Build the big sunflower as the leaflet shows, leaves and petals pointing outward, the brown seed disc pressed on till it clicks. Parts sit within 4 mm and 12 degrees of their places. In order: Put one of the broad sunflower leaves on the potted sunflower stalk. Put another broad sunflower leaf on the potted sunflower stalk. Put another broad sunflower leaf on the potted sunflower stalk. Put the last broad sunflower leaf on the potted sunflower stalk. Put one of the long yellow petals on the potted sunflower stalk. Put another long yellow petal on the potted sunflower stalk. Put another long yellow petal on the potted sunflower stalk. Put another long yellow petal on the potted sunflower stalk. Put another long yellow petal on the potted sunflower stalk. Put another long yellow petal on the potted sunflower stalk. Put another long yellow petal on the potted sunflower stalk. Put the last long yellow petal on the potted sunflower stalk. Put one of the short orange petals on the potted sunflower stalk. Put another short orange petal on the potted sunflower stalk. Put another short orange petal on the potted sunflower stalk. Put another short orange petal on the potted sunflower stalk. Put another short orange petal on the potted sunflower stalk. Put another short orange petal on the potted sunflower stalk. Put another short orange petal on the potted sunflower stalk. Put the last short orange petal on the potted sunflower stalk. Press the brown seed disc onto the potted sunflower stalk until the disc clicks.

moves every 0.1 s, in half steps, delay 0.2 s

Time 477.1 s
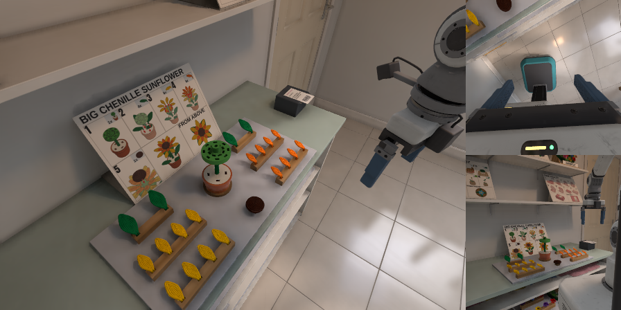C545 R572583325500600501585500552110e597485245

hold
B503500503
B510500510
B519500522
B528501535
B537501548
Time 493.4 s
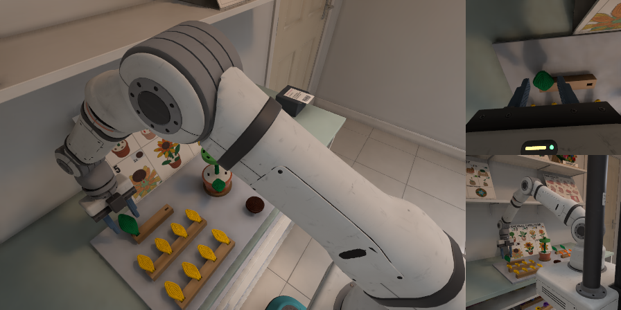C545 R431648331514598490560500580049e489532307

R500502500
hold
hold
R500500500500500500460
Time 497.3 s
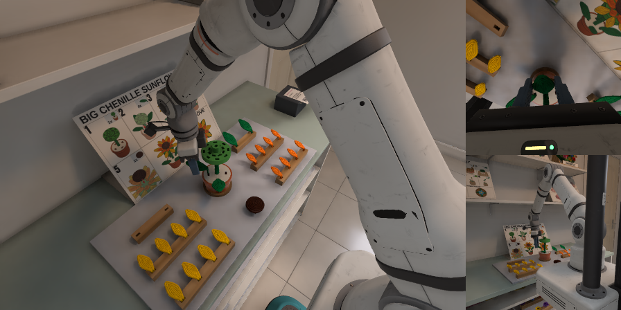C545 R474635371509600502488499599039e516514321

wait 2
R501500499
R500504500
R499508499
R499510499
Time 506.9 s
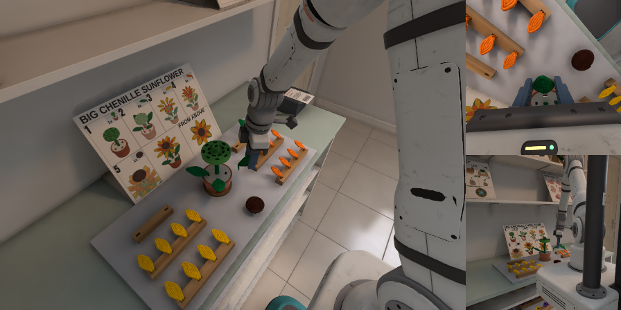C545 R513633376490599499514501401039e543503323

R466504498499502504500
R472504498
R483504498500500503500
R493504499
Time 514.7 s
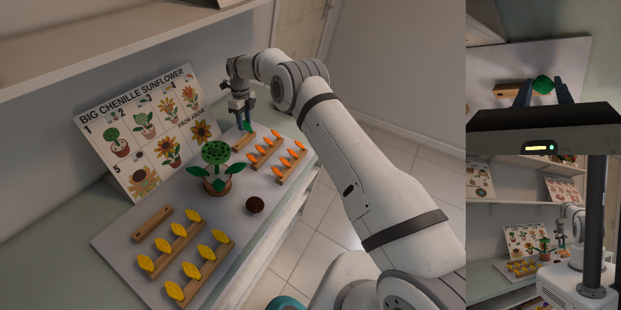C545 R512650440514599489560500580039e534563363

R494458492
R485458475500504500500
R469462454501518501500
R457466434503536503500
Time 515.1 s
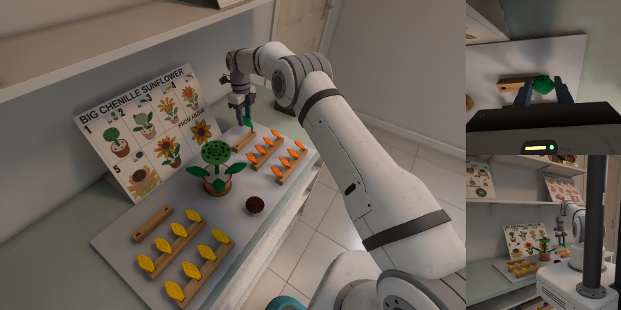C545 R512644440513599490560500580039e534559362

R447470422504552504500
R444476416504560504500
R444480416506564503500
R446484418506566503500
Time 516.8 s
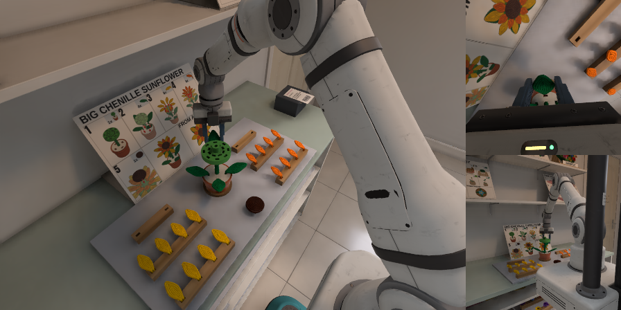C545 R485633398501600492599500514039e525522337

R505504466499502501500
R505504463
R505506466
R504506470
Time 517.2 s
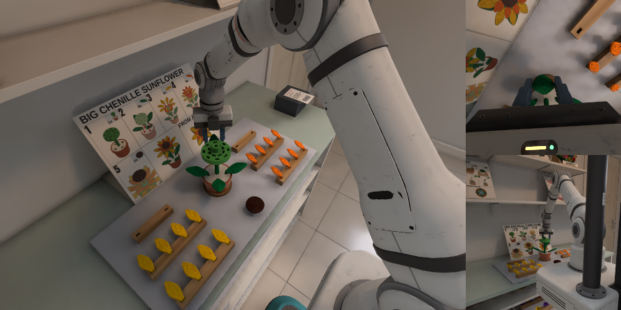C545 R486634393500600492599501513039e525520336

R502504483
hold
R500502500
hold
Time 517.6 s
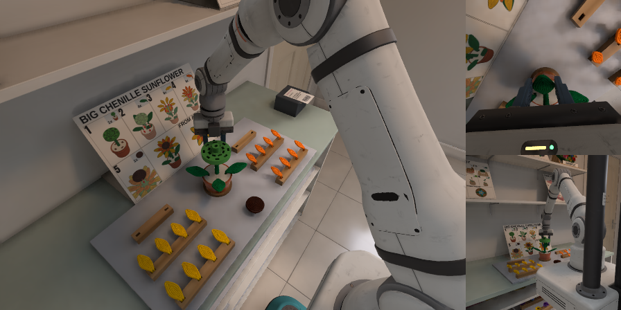C545 R487635388500600492599501513039e526518333

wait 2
R500500500
R501504501
R501508501
R499510501
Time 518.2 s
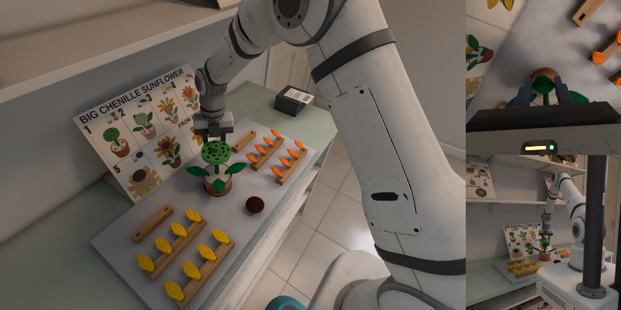C545 R487635388500600491599501513039e525518333

R499508499
R501506499
R501506499
hold
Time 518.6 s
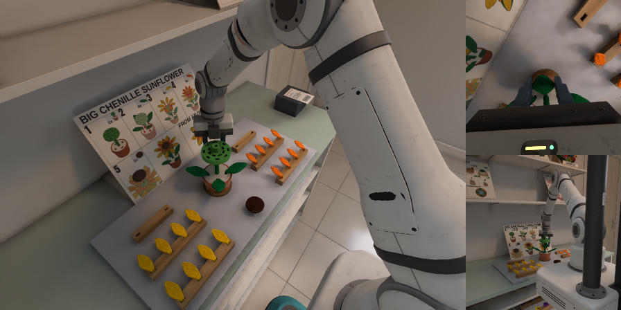C545 R487637388500600491599501513039e525519334

R499506499
R499508499
R500512500
R500510500
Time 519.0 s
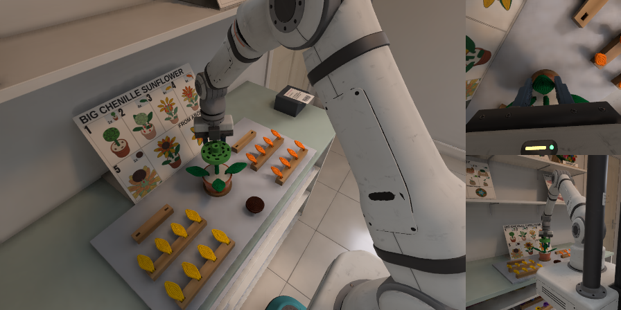C545 R487638388500600491599501513039e525519334

hold
hold
hold
R500500500500500500510
hold
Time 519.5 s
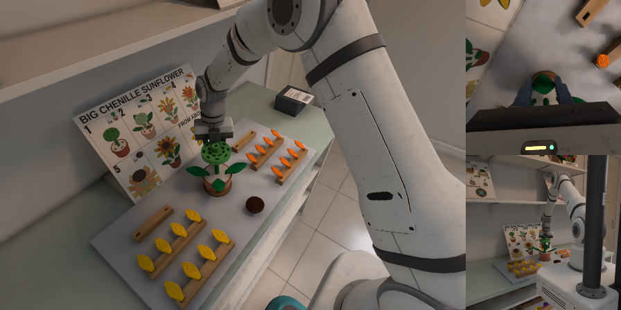C545 R487640388500600492599501513039e524520335

hold
hold
hold
hold
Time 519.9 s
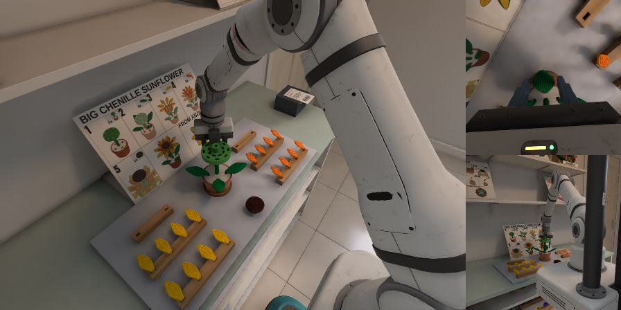C545 R487640388500600492599501513049e524520335

R501494501
R500486503
R500474506
R499464510
R499446510
R497424503500498500500
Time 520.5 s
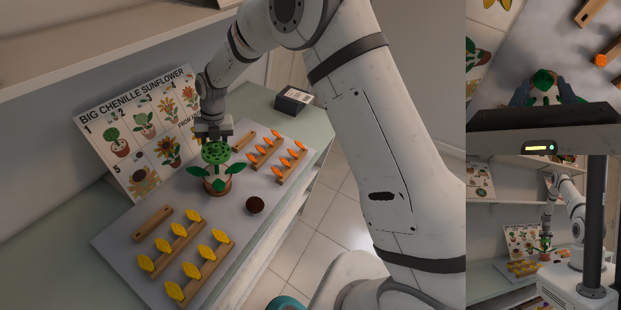C545 R487637389500600492599501513049e525519334

R495402487501490501500
R492386470504478501500
R486396445507466501500
R477422420507460501500
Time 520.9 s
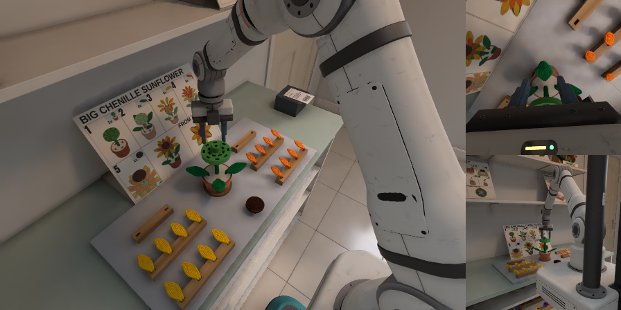C545 R486623389500600492599501516049e528513329

R471464400509458503500
R469506390509456503500
R469544390507454504500
R469568399507454507500
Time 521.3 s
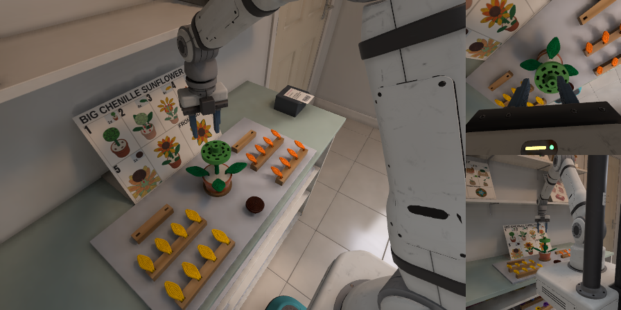C545 R482606374500600498591501541049e532501313

R474586411507456507500
R480598423506458506500
R483608437504466504500
R488610452502480504500
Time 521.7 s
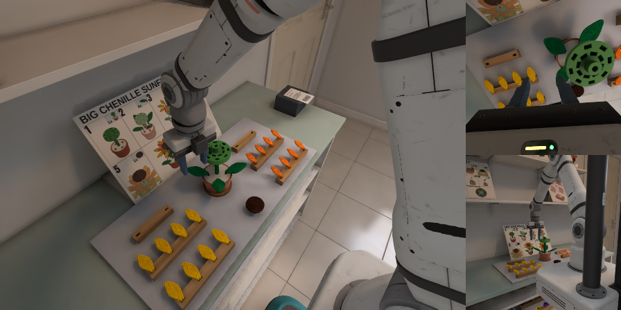C545 R476619353496600504573500568049e528498305

R492598468500492503500
R497574483
R498546493
R500524497
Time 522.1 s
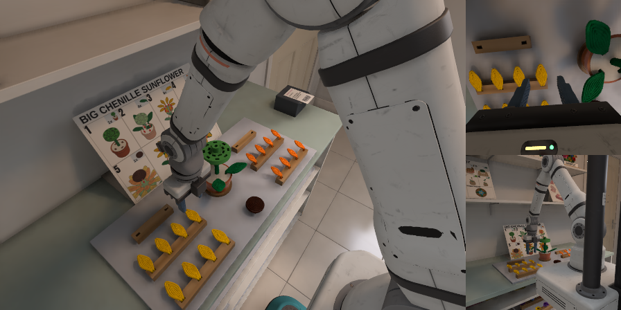C545 R473641342493600505561500580049e517506308

R500510500
R500502500
hold
hold
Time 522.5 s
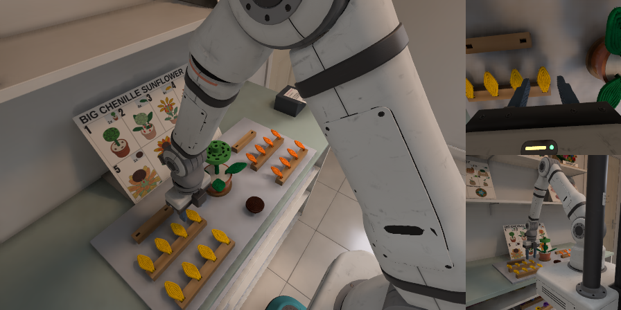C545 R472648341493600505561500580049e513509310

hold
R501514499500498500487
R503526497
R501530499
R501524499
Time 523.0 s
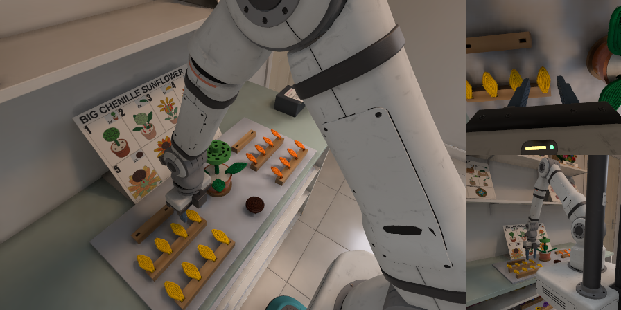C545 R473650341493600505560500580044e513510311

hold
hold
R500500500
hold
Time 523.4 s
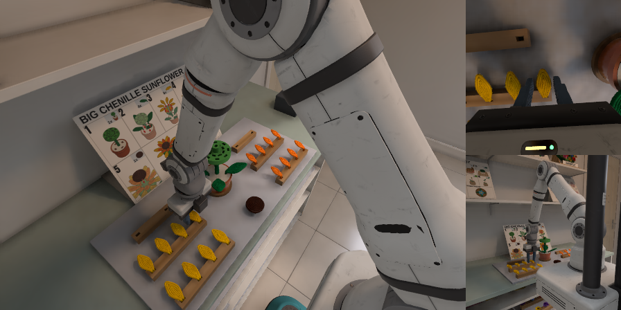C545 R473654341493600505560500580036e510513313

R500500500501500501464
hold
hold
hold
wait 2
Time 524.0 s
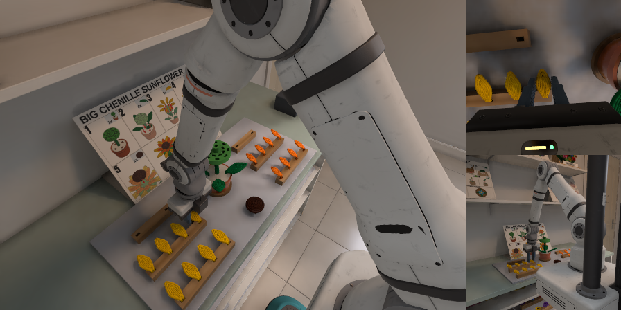C545 R473654341492600506560500580027e510513313

hold
R500492500
R500484500
R500468500
R501456501
R500438506
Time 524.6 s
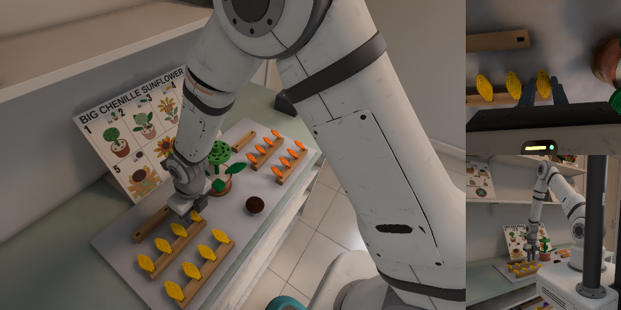C545 R473652341492600506560500580027e511512312

R500420511
R502402527501502501500
R504394545504502504500
R504396568503500506500
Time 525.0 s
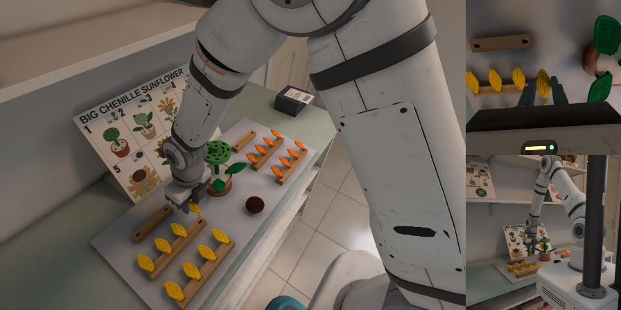C545 R473640342492600506560500580027e518505307

R506406583503500506500
R508422599506500506500
R510436606506500506500
R510456606504500504500
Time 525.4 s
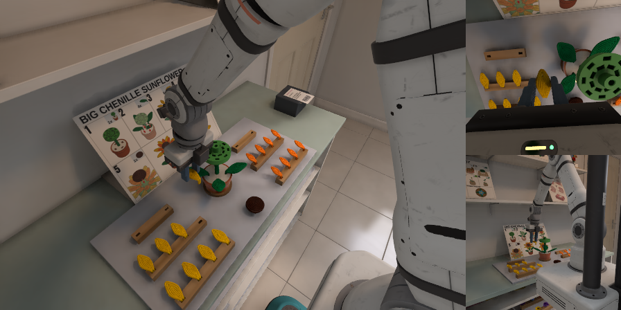C545 R474619355489599508560501580027e530498304

R509478600503500503500
R506504575
R505520547
R502520521
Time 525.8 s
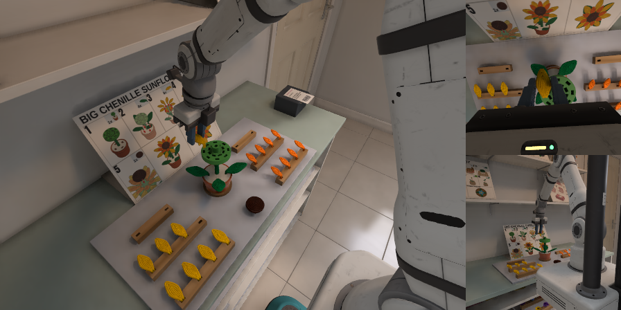C545 R476609376486598510560500580027e533499311

R502510507
R500502500
hold
hold
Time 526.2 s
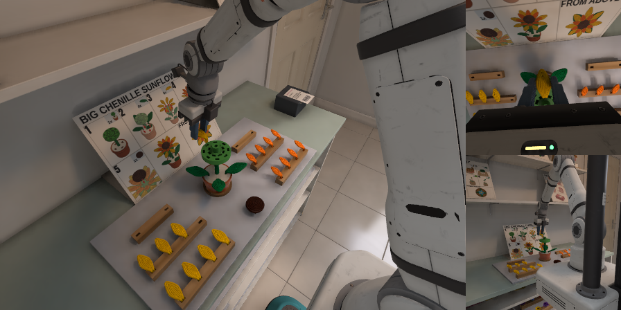C545 R476612382485598511560500580027e531502316

hold
R500502500
R499506501500502500500
R497510500499504499500
R499512499
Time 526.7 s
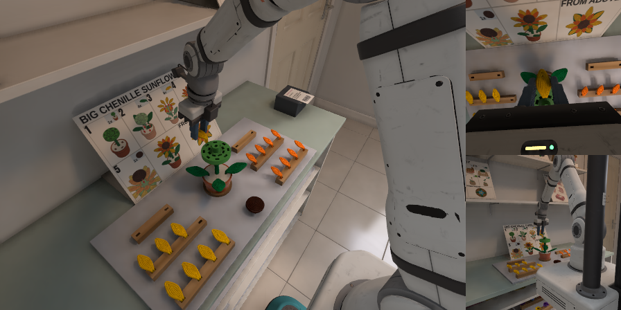C545 R476613382485598511560500580027e531502316

R499510499
R503508500
R503506500
R501504499
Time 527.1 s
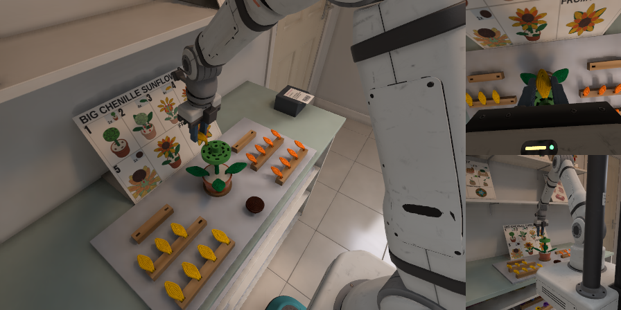C545 R476615382486598511562500579027e530503317

R499504499
R499508499
R500512500
R500512500
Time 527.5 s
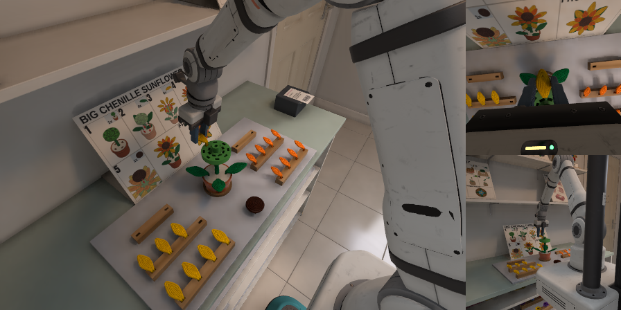C545 R476616382486598511562500579027e530504317

hold
hold
hold
R500500500500500500510
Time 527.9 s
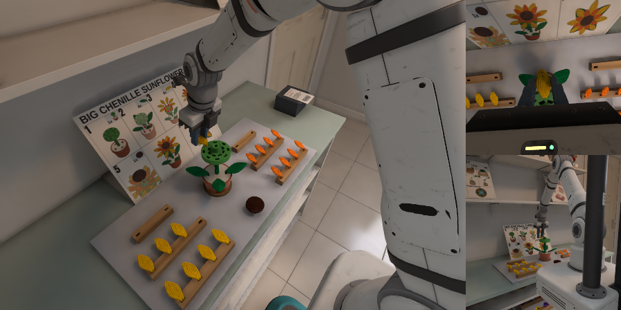C545 R476618382486598511562500579027e529504318

hold
hold
hold
R501494499
R501486499
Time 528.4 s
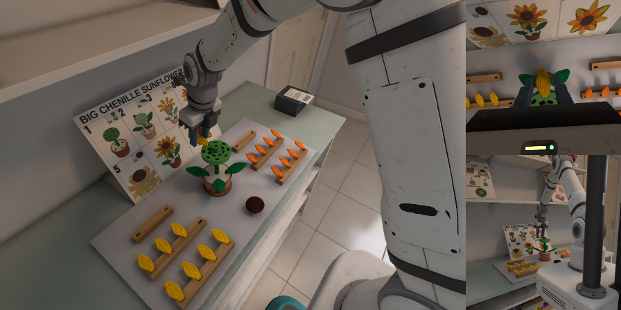C545 R476618382486598511562500579037e529504318

R501474501
R501464501
R498464493
R494476475
